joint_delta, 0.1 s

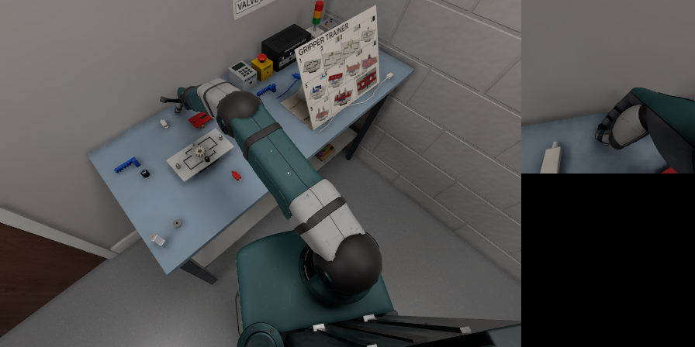R joints -26 72 56 3 43, 764 387 15, 9 50 -86, 99 -11 4, 4, tips 16 32 124, 16 59 126, 6 44 73. Torso joints 597. Base. Camera 5 163 751, 48 -8 -87, -15 -99 0

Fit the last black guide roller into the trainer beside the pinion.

R500501499500500496t500505499i501496499m500500497
